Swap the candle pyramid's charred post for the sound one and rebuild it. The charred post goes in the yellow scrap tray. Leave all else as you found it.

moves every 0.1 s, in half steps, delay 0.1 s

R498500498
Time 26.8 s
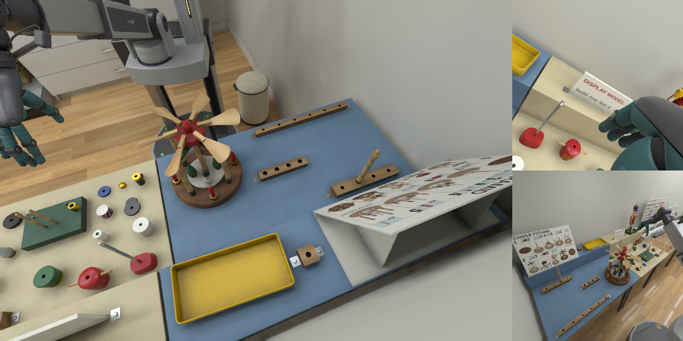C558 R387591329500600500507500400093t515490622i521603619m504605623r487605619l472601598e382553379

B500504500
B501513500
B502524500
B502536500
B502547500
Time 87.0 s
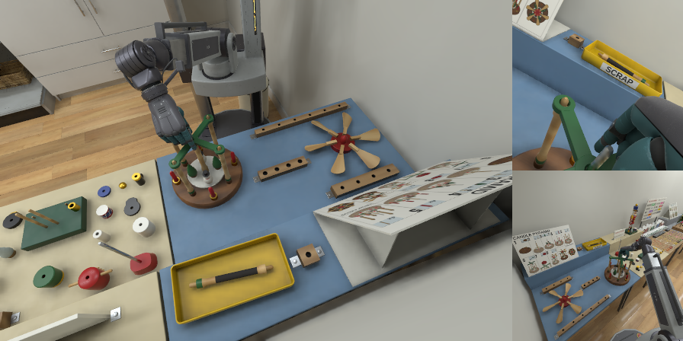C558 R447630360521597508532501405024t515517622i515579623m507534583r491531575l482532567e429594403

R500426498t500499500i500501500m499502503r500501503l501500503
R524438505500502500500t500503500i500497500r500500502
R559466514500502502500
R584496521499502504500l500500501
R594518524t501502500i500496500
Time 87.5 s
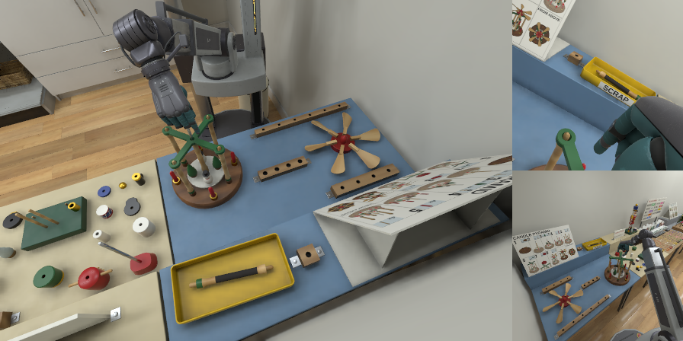C558 R459616362519598507530501405022t515519622i515576623m506536586r491531579l482532570e439581405

R594532524500502502500t500502500i500495500
R594536524499502504500t500503500
R594538524t500503500
R592538524498500502500i500495500r500500499
R592538524497502504500i500501500
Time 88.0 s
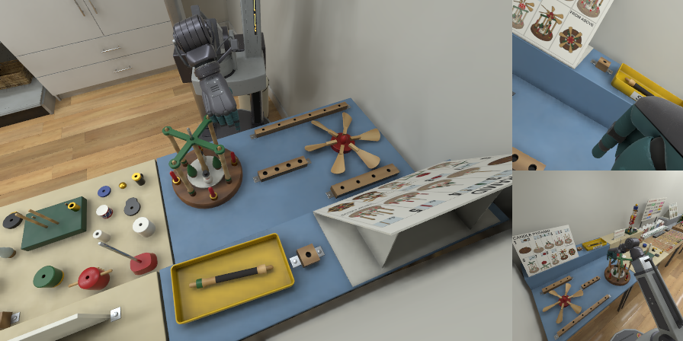C558 R485626369516599506529501404016t515522622i515571623m506536587r491531578l482532570e462590414

R592538524499502504500t500501500i500501500
R594538524500502502500
R594538522498502502500
R592540522500502502500
R590540522500500502500
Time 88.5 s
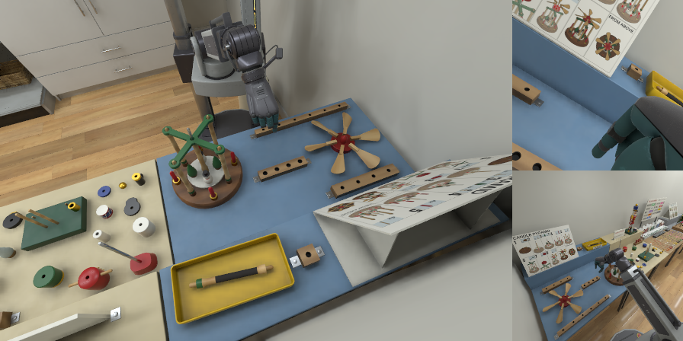C558 R511637376512599504527501404016t515523622i515571623m506536587r491531578l482532570e485598420

R592542522497500504500
R592540524497502504500
R590540524500502502500
R592540522500502502500
R592540522499502504500
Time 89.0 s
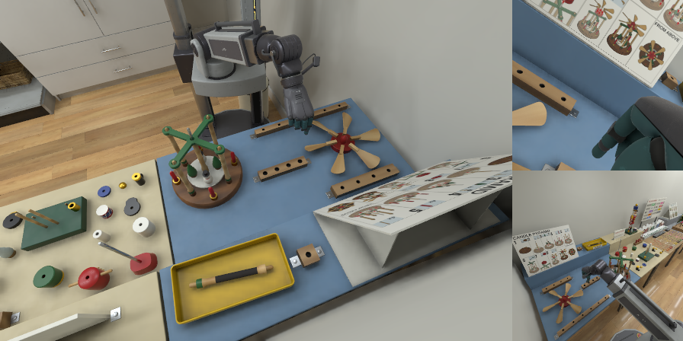C558 R534647382508600503526501403016t515523622i515571623m506536587r491531578l482532570e503605425

R592542522499502504500
R592542522497502504500
R590540522497502506500
R588538522499502506500
R584538519499502504500
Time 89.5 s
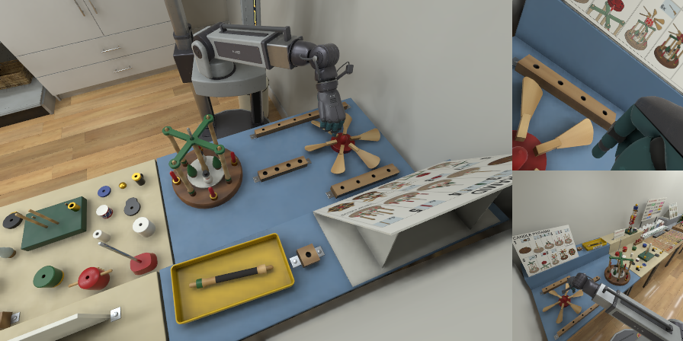C558 R560659389502600501523501403016t515523622i515571623m506536587r491531578l482532570e527614430

R569532515497502504500
R547520512
R525512507
hold
hold
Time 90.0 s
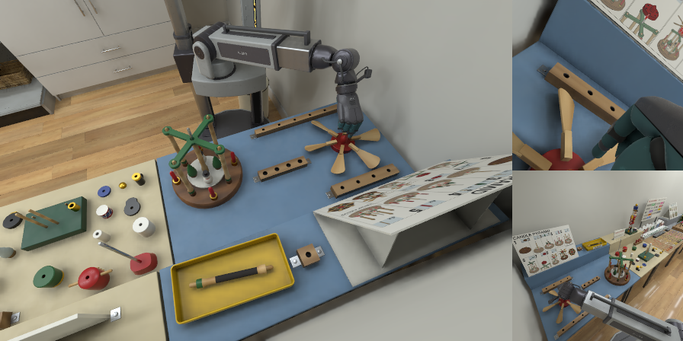C558 R574665392500600500522500402016t515523622i515571623m506536587r491531578l482532570e544620433

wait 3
R498498498
hold
hold
R498518498500502500500
R500536498500504500500
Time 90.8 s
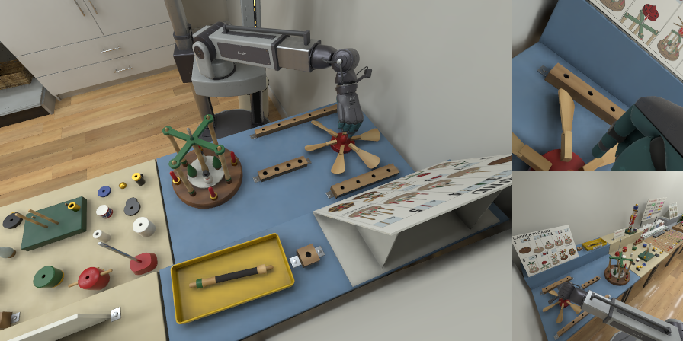C558 R574666392500600500522500402016t515523622i515571623m506536587r491531578l482532570e544621433

R500542498
R500538500
R498532500
R498524498
R498512498
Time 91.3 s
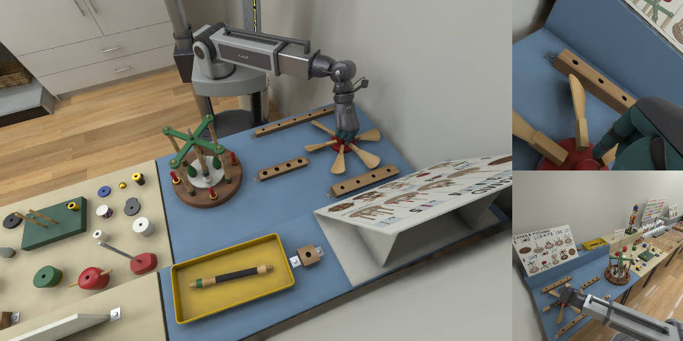C558 R574676392500600500521500402016t515523622i515571623m506536587r491531578l482532570e544629433

hold
hold
Rt500503500i500496500
Rt500507500i500492499
Rt500510500i501489499
Rt500510500i500495499
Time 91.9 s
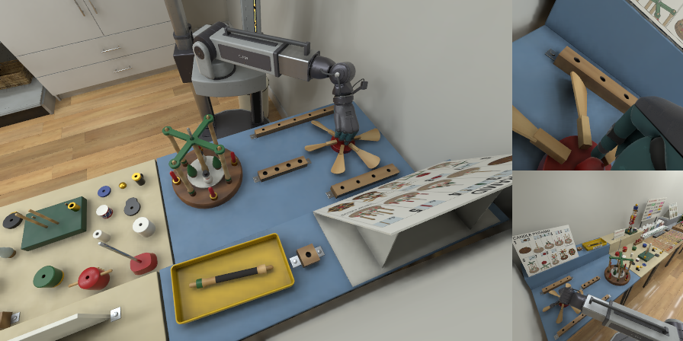C558 R574676392500600500521500402007t515528622i515565623m506536587r491531578l482532570e544629433

Rt500499500i500503500
Rt500504498i500497499m500500499r500500499l501500499
Rt501509496i501490498m500498496r500499496l501500497
Rt502514495i502486497l502499496
Rm501498496r500499496l502499496
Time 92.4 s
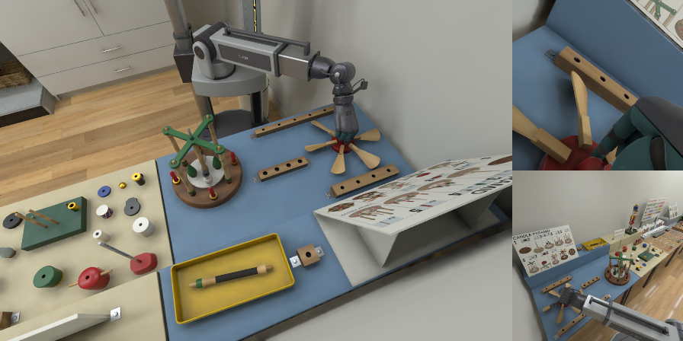C558 R574677392500600500521500402004t515530621i515565622m506535584r491531576l482532568e544629433

Rt501514495i502487497m501498496r500499496l502500496
Rm500498496r500499496l501500496
Rt501513496m500499496r500499496l501499496
Rm500499496r500499496l501499496
R498494498m500499496r500499496l501500496
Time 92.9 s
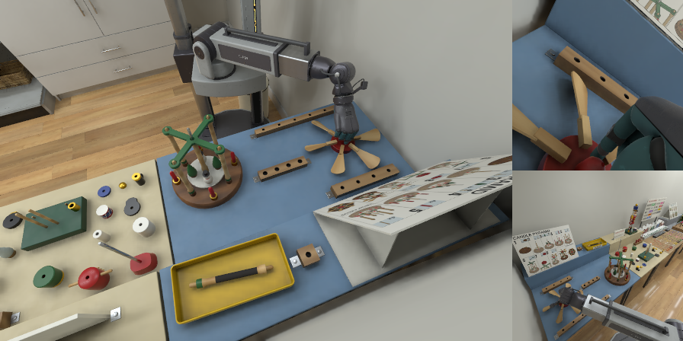C558 R574677392500600500521500402003t515531621i516564622m507533578r492529571l484530561e544629434

R498482498m500499496r500499496
R498464498m500499496r500499496l500500498
R498446498m500499496r500500496l500500498
R488434496
R475430493m500500497r500500497
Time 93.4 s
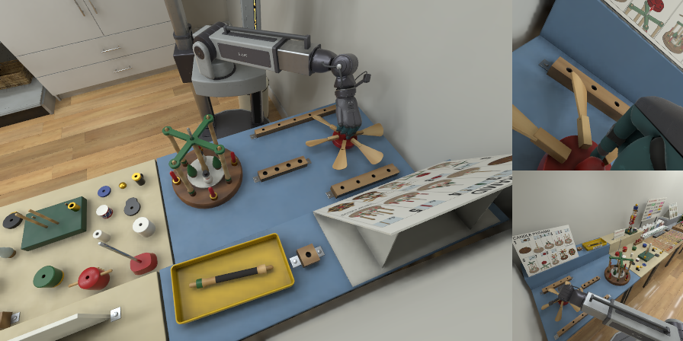C558 R574668392500600500521500402002t515531621i516564622m507532573r492528566l483531557e544623433

R459428487502498500500
R442426480m500501498r500500497
R430426479500496500500
R422430478
R418434477500498502500
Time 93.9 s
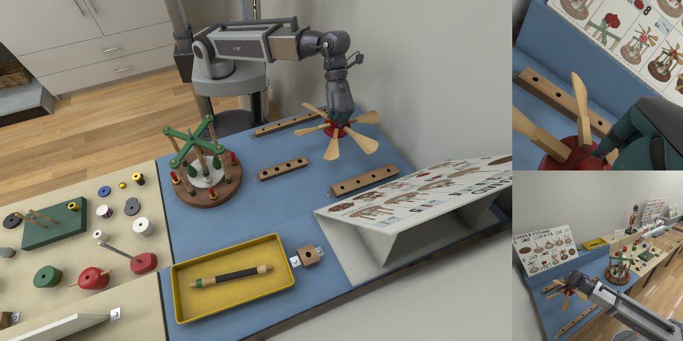C558 R557646388501600500523500403003t515531621i516565622m507532570r492528564l483531556e529604430

R417438475500496502500
R417440473
R415444475500498500500
R413444474500498500500
R411446472
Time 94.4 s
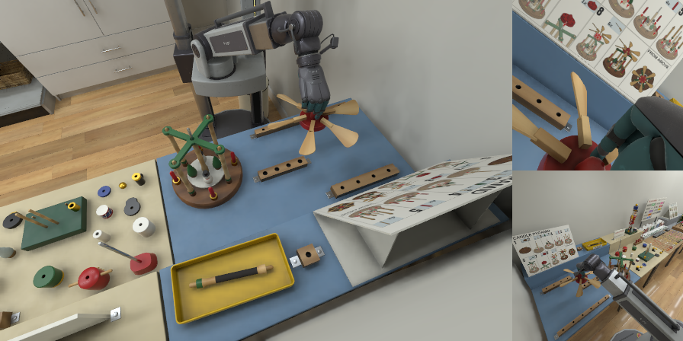C558 R534629382500600500526500403003t515531621i516564622m507532570r492528564l483531556e509591425

R411446470500498502500
R411448472
R411448472
R409450472500498500500
R407452470
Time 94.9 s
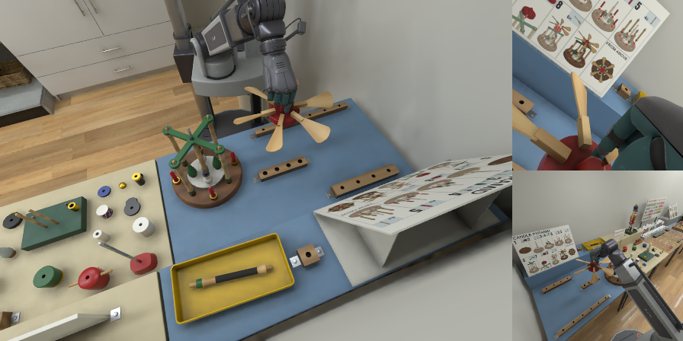C558 R512616375500600500527500404003t515531621i516565622m507532570r492528564l483531556e493581420

R407454470
R405456471
R403462471502498502500
R403468471
R401476473500498500500
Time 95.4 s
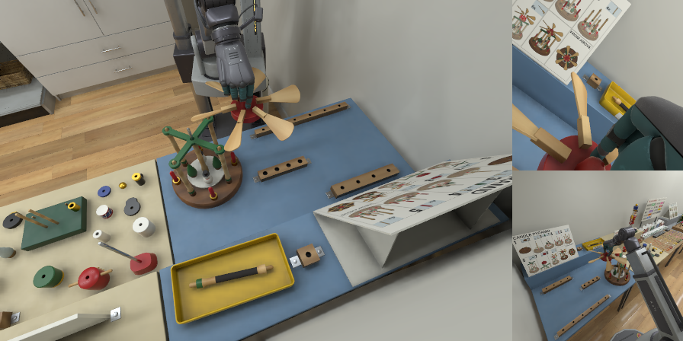C558 R484604367500600501529500404003t515531621i516565622m507532570r492528564l483531556e468569411

R396484474498496500500
R396494474500496502500
R400506477500496502500
R406518482500496500500
R421524486500496500500
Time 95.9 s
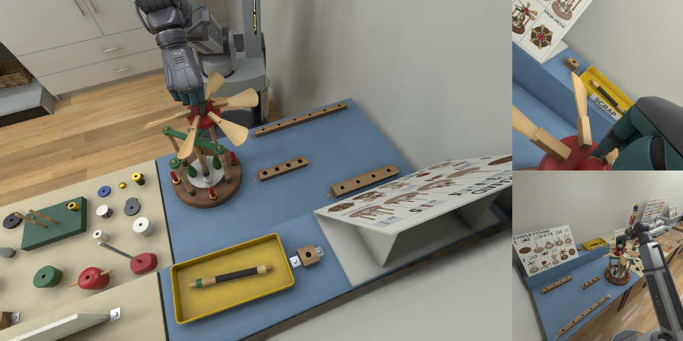C558 R456604361501600500533500406003t515531621i516565622m507532570r492528564l483531556e444569406

R443522489
R469514494500498502500
R488506496
R496502497
hold
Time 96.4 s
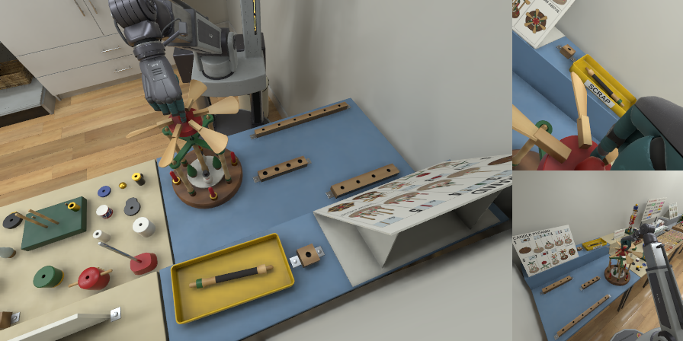C558 R448607360500600500535500406003t515531621i516565622m507532570r492528564l483531556e437572405

hold
hold
hold
R500500500
hold
R500500498
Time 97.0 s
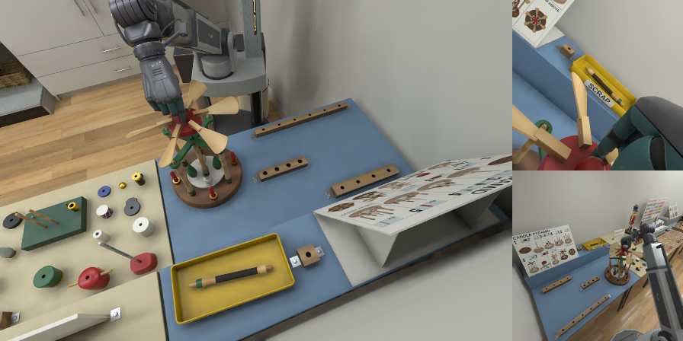C558 R448607360500600500534500406003t515531621i516565622m507532570r492528564l483531556e437572405

hold
hold
hold
R498504498
R498510498
R498510498498500498500
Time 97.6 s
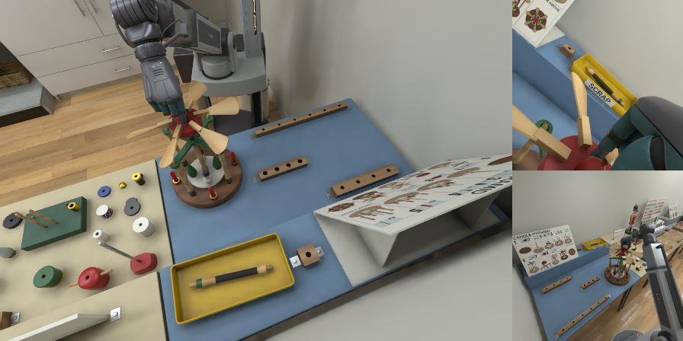C558 R448608360500600500534500406003t515531621i516565622m507532570r492528564l483531556e437572405

R498510500
R498510500
R500510498
R500510498
R498510498
